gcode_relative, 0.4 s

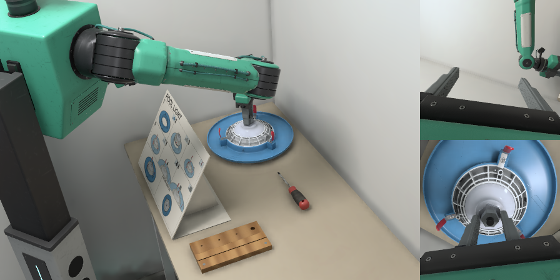R 626 -307 95, 0 0 -100, -99 -14 0, 39. L 412 -59 407, 57 -78 27, 14 -23 -96, 110. Base. Camera -864 -1083 1202, 69 44 -58, 47 -88 -10

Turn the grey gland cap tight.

T1 G91 G1 X-0.1 Y0.5 Z0.3 A0.2 B0.0 C45.3 S38.6
